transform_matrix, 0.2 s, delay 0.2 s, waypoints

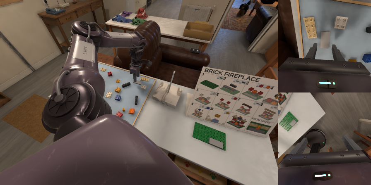R 472 -302 353, 3 -2 -100, -9 -100 1, 110. L 447 573 53, 0 0 -100, -85 -52 0, 46. Base. Head 54 50. Camera 100 64 634, 37 51 -77, 81 -59 0
right matrix: 0.995 -0.093 0.030 0.472 -0.093 -0.996 -0.016 -0.302 0.032 0.013 -0.999 0.353; gripper: 0.110
left matrix: 0.524 -0.852 -0.004 0.447 -0.852 -0.524 0.003 0.573 -0.005 0.002 -1.000 0.053; gripper: 0.046
base: 0.000 0.000 0.000
head: 0.941 0.881

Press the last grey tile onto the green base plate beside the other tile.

right matrix: 0.995 -0.093 0.031 0.471 -0.093 -0.996 -0.013 -0.302 0.032 0.010 -0.999 0.353
left matrix: 0.525 -0.851 -0.004 0.447 -0.851 -0.525 0.003 0.572 -0.004 0.002 -1.000 0.032
head: 0.940 0.880
